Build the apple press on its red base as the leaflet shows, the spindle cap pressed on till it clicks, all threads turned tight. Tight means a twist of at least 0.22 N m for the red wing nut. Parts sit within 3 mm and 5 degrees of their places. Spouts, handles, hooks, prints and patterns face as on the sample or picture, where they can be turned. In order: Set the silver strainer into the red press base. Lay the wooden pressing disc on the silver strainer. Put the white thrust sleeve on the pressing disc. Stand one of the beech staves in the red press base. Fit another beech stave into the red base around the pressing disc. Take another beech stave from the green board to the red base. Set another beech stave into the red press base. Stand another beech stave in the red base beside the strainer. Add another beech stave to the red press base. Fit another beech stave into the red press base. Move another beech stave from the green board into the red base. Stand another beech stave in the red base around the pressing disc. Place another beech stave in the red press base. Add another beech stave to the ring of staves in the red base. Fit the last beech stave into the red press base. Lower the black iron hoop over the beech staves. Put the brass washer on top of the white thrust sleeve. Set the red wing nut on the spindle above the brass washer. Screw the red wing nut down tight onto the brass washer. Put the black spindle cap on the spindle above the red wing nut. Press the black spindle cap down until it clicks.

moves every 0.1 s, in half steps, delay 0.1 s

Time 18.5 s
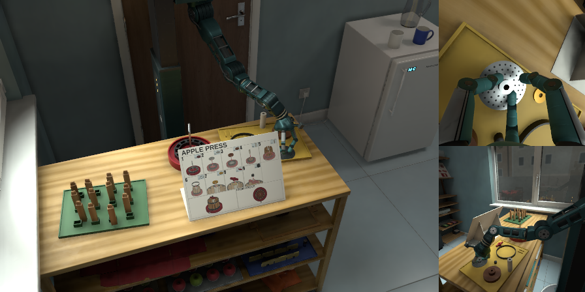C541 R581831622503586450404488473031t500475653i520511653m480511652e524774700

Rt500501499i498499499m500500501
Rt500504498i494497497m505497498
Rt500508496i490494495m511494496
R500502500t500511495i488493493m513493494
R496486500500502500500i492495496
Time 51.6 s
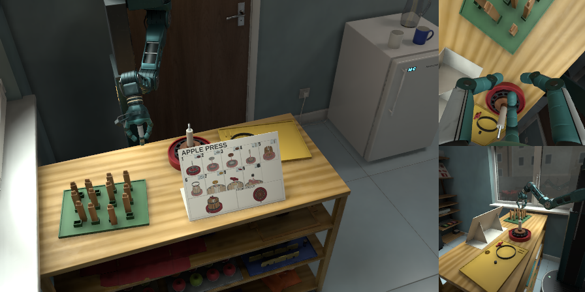C541 R419783584501600491470509595036t500473652i523513652m477513652e415762660

B425500500
B427500500
B430500500
B433500499
R502500501 B438500499
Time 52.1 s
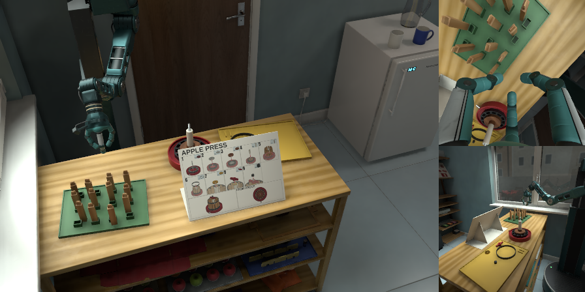C541 R383783572501600491470509595036t500473652i523513652m477513652e380762649

B443500499
B450500500
B457500500
B464500500
B472500500
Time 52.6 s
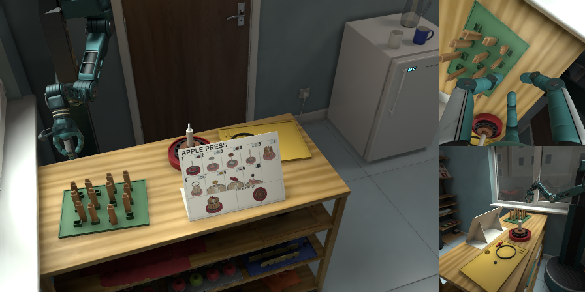C541 R358783564501600491470509595036t500473652i523513652m477513652e356762641

B481500500
B490500500
hold
hold
hold
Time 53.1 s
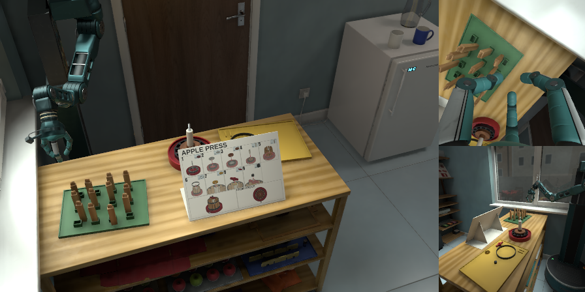C541 R351783562501600491470509595036t500473652i523513652m477513652e351762639

hold
hold
hold
R502500501
R504500500 B500500499
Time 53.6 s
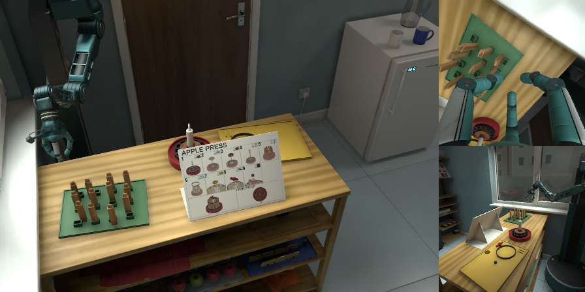C541 R351783562501600491470509595036t500473652i523513652m477513652e351762639

B500500498
R502500501 B500500497
R502498501500498500500 B500500497
R504500502 B500500496
R504500500 B501500495
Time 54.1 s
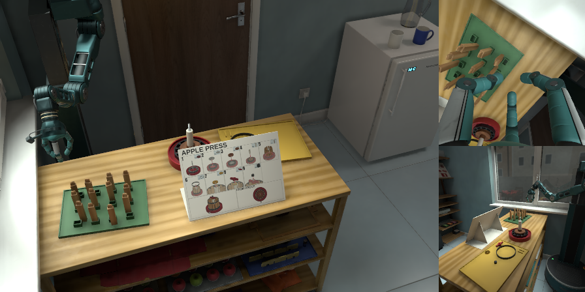C541 R351783562501600491470509595036t500473652i523513652m477513652e351762639

R506500501 B501500494
R509498500500498500500 B501500494
R511500501 B500500494
R511500501500498500500 B500500493
R511500501500498500500 B500500492
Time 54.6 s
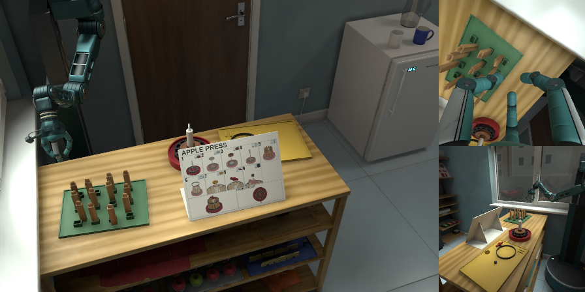C541 R350783562501600491471509595036t500473652i523513652m477513652e351763639

R513500502500496500500 B501500491
R515500501 B501500491
R517500502500496500500 B501500490
R518500500 B501500490
R518500500500496500500 B501500489
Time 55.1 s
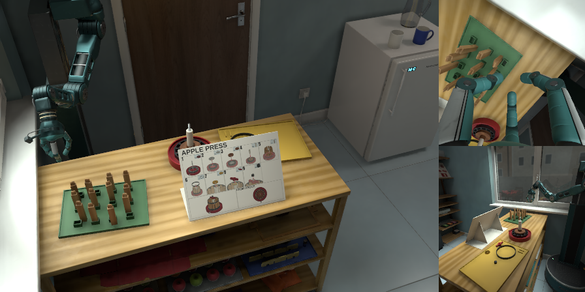C541 R350783562501600491471509595036t500473652i523513652m477513652e351763639

R520500501500496500500 B501500488
R520500501500496500500 B501500487
R521500502500496500500 B501500487
R524500501500494500500 B501500487
R526500502500494500500 B501500486
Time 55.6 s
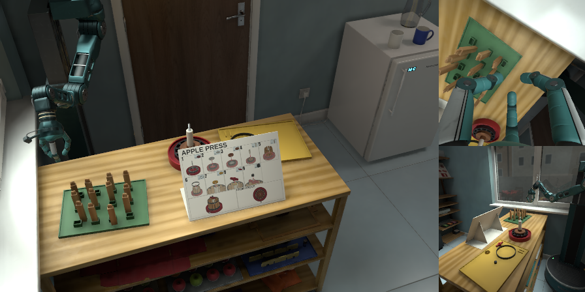C541 R349783562501600491472509596036t500473652i523513652m477513652e351763638

R526498502500494500500 B501500485
R526498502500494500500 B501500484
R529500501500494500500 B501500484
R530500502501494498500 B501500483
R530500502501494498500 B501500483
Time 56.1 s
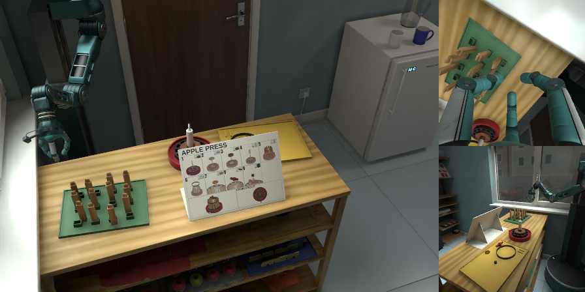C541 R348783562501600491472509596036t500473652i523513652m477513652e351764638

R531500500500494500500 B501500482
R533500501500494500500 B501500482
R535500502500492500500 B501500481
R535498502500492500500 B502500481
R535500502500492500500 B502500481
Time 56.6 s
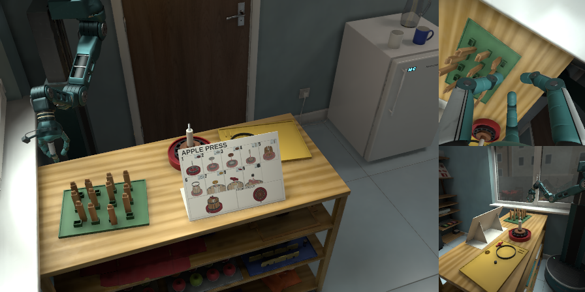C541 R348783562501600491472509596036t500473652i523513652m477513652e351765637

R537500503500492500500 B502500480
R539500502500492500500 B501500479
R538500501500492500500 B501500479
R538500501500492500500 B501500479
R539500502500492500500 B502500478
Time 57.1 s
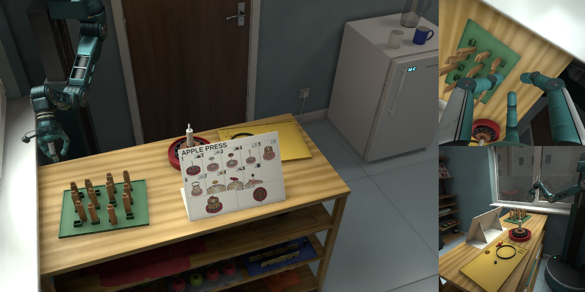C541 R347783562501600491473509596036t500473652i523513652m477513652e351766636

R541500503500492500500 B502500477
R544500502500492500500 B502500477
R544500502500490500500 B502500477
R544498502500490500500 B502500477
R544498502500490500500 B501500476
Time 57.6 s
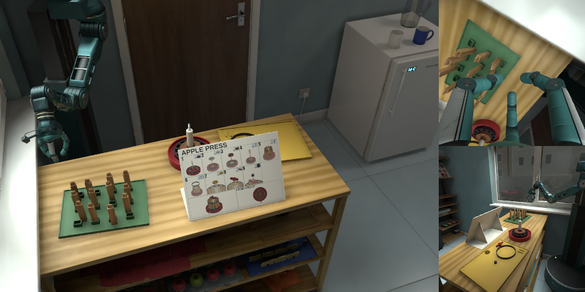C541 R347783562500600491473509596036t500473652i523513652m477513652e351767636

R546500503501490498500 B501500476
R546500503501490498500 B502500475
R547500501498490499500 B502500475
R549500500498490499500 B502500475
R548500502500490500500 B502500475
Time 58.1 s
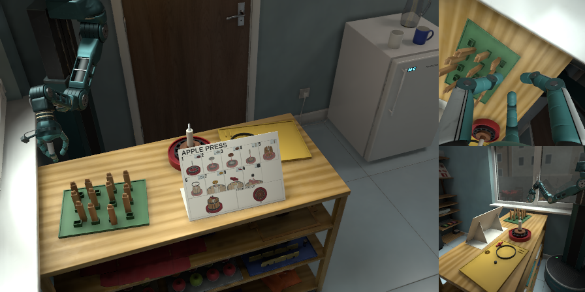C541 R347783562501600491473509596036t500473652i523513652m477513652e351768635

R548500502500490500500 B502500474
R548500502500490500500 B502500474
R550500503500490500500 B502500474
R550498503500490500500 B502500474
R550500503500490500500 B502500474
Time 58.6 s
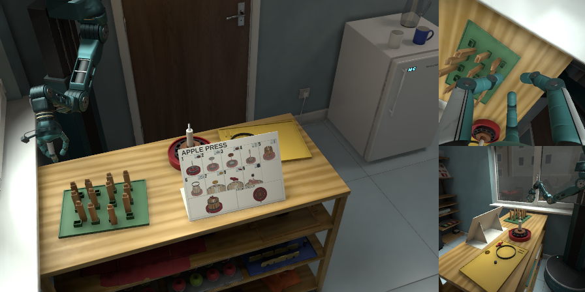C541 R347783562501600491473509596036t500473652i523513652m477513652e352770634

R550500503501490498500 B502500474
R551500501501490498500 B502500473
R553500502500488500500 B502500473
R550500503500488500500 B502500473
R552500504500488500500 B502500473
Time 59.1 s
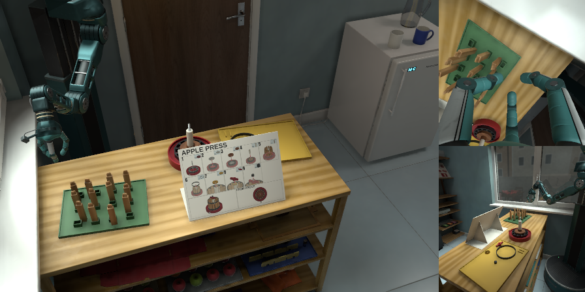C541 R347783562501600491473509596036t500473652i523513652m477513652e352771632

R553500502500490500500 B502500473
R553500502500490500500 B502500473
R553500502500490500500 B502500473
R553500502500488500500 B502500472
R553500502500488500500 B502500472
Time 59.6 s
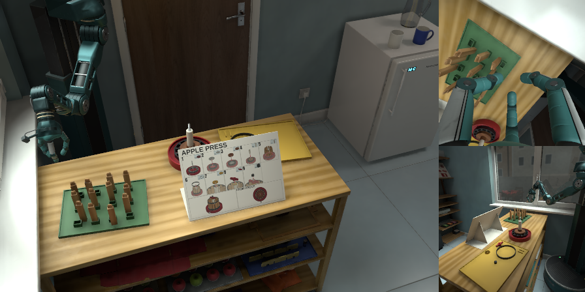C541 R347783562501600491473509596036t500473652i523513652m477513652e352772631

R552500504501488498500 B502500473
R553500502501490498500 B502500473
R555498503500490500500 B502500473
R553498502500488500500 B502500473
R553500502500488500500 B502500473
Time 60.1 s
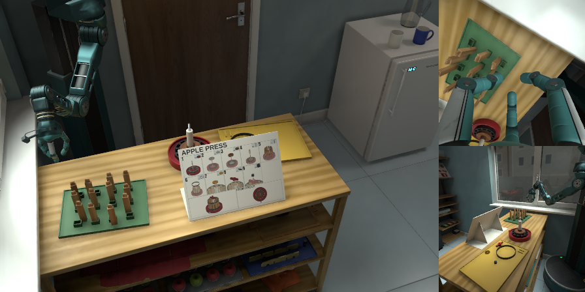C541 R348783562501600491473509596036t500473652i523513652m477513652e352774630

R553500502500488500500 B502500473
R552500504500490500500 B502500473
R553500502500490500500 B502500473
R553500502500490500500 B502500473
R553500502500488500500 B502500474
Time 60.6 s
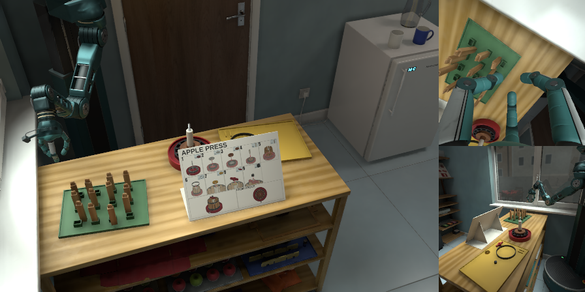C541 R348783562501600491473509596036t500473652i523513652m477513652e352775629

R552500504501488498500 B502500474
R550500503501490498500 B502500474
R550500503500490500500 B501500474
R550500503500490500500 B501500475
R550498503500490500500 B502500475
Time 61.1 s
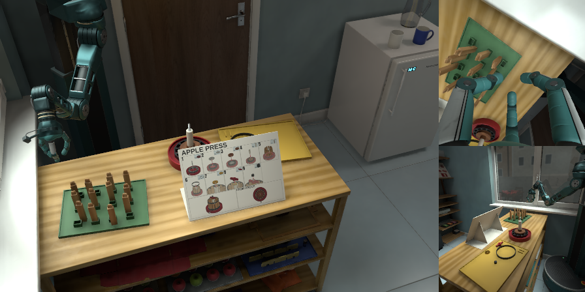C541 R348783562501600491472509596036t500473652i523513652m477513652e352776628

R550498503500490500500 B502500475
R549500500500490500500 B502500475
R548502502500488500500 B502500476
R547500504500488500500 B502500476
R547500504500490500500 B502500476
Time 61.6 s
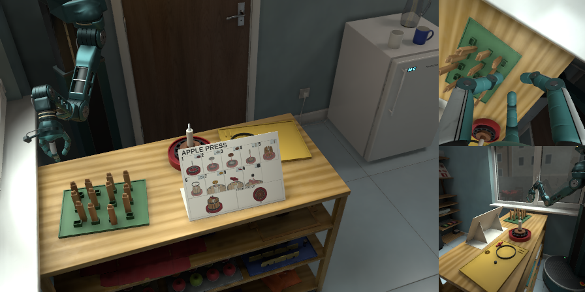C541 R349783562501600491471509595036t500473652i523513652m477513652e352777626

R548500502501492498500 B502500477
R547500501501490498500 B502500478
R547500501500490500500 B501500478
R544500502500490500500 B501500478
R543500504500492500500 B501500478
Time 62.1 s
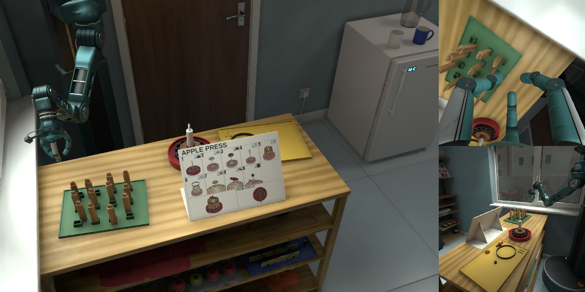C541 R350783562501600491471509595036t500473652i523513652m477513652e352778625

R541498503500492500500 B502500478
R541500503500492500500 B502500479
R542500501500490500500 B502500480
R542500501500490500500 B501500480
R541500503500492500500 B501500480
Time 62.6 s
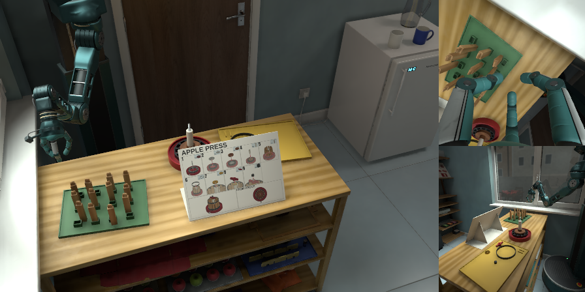C541 R350783562501600491471509595036t500473652i523513652m477513652e352779624

R538500504501492498500 B501500481
R538500504501492498500 B502500482
R538500501500492500500 B502500482
R538500501500492500500 B501500483
R535500502500492500500 B501500483
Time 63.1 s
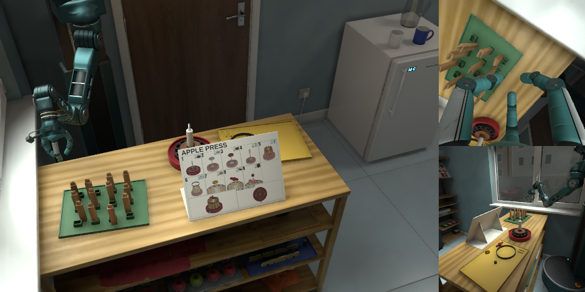C541 R351783562501600491470509595036t500473652i523513652m477513652e352779624

R534498504500494500500 B501500484
R532498503500494500500 B501500484
R531500500500494500500 B501500485
R531500500500492500500 B501500486
R530500502500494500500 B501500486
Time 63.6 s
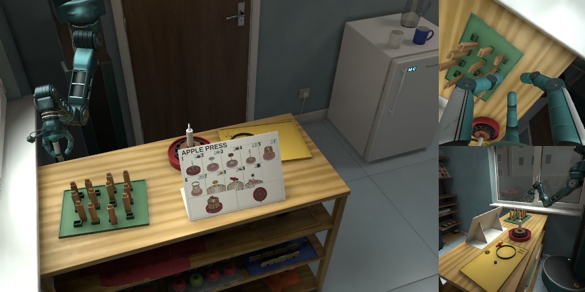C541 R352783562501600491470509595036t500473652i523513652m477513652e352780623

R528500503500494500500 B501500487
R526500502500494500500 B501500487
R526500502500494500500 B501500488
R526500502500494500500 B501500488
R524500501 B501500489
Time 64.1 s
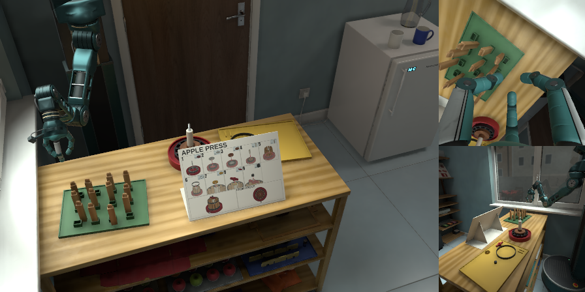C541 R353783562501600491469509595036t500473652i523513652m477513652e352780622

R522500500501496498500 B501500490
R521500502501496498500 B501500491
R521500502500496500500 B501500491
R520500501500496500500 B500500492
R517500502500496500500 B500500493
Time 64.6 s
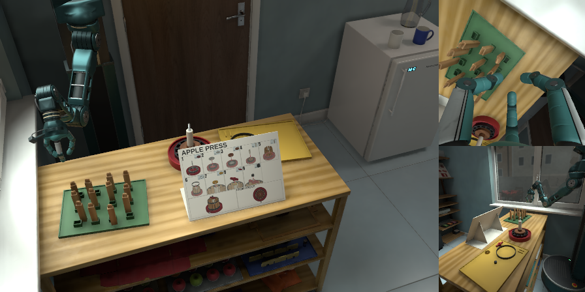C541 R354783562501600491469509595036t500473652i523513652m477513652e353781622

R515500501500496500500 B500500493
R515500501 B501500494
R513500500500498500500 B501500494
R513500502500496500500 B501500496
R511500501 B500500496
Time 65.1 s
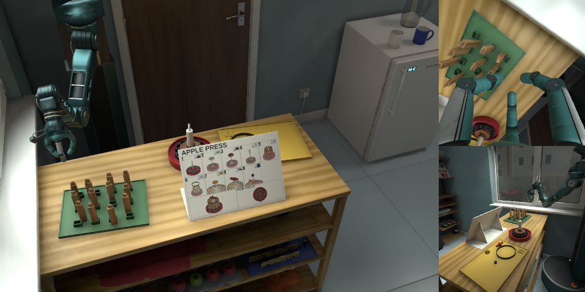C541 R354783562501600491469509595036t500473652i523513652m477513652e353781621

R511500501 B500500497
B500500497
R506500501500498500500
R507500499 B500500499
R507500499
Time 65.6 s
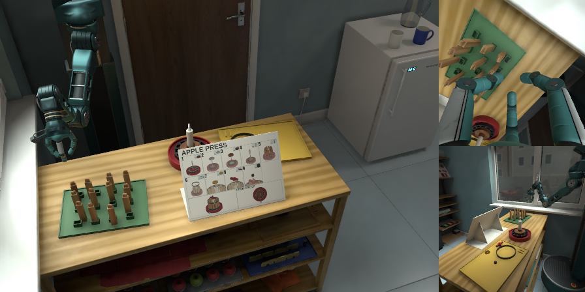C541 R355783562501600491468509594036t500473652i523513652m477513652e353781621

hold
R502500501
R502500501
hold
hold
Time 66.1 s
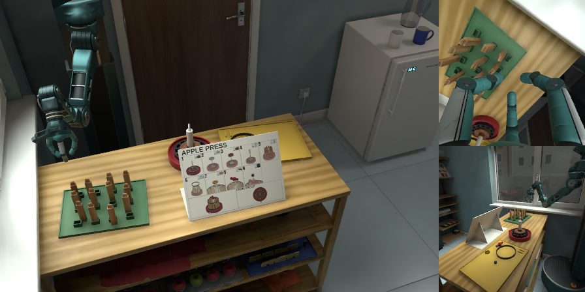C541 R356783562501600491467509594036t500473652i523513652m477513652e354781621

hold
R510500489501494503500t500504500i496498500m504498500
R523502476504488504500t500510500
R541504458509482509500t500504500i496498500m504498500
R556510443512476513500t500505500i496498500m504497500
R567520433512472517500t500503500i496498500m504498500
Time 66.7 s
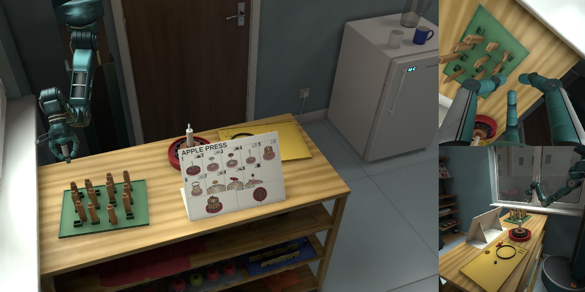C541 R362783557497600496458503591026t500480652i519511652m481511652e359776617

R571532431511470519500t500501500i498499500m502499500
R566544437509472518500t500504498i494497497m506497497
R555552449506472514500t500501500i498499500m502499500
R535550466503480508500t500503499i496498498m504497498
R518542482500488504500t500507497i491495495m509495495
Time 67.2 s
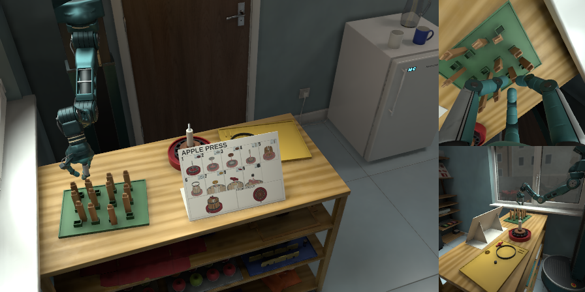C541 R377793542483598503438487577015t500484652i514508651m486508652e370767611

R505524494t500499501i501501501m499501501
Rt500501500i499500500m501499500
Rt500496502i505503503m495503503
Rt500497501i503502502
R500502500m497502502
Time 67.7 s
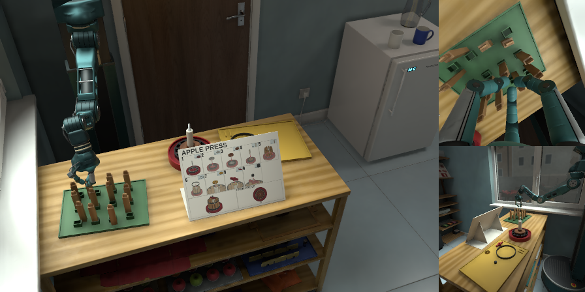C541 R379798540482598502436487576012t500485652i512507651m488507651e370767612

R498514499
R498528499
R498538499501498498500
R500540500
R500538500
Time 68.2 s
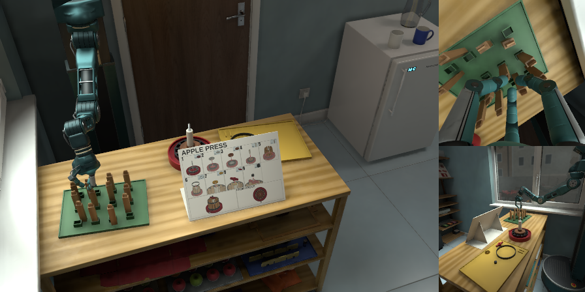C541 R379803540482598502435487575016t500483652i514508652m486508653e370770613

R500532500
R500518500
R500506500
hold
hold
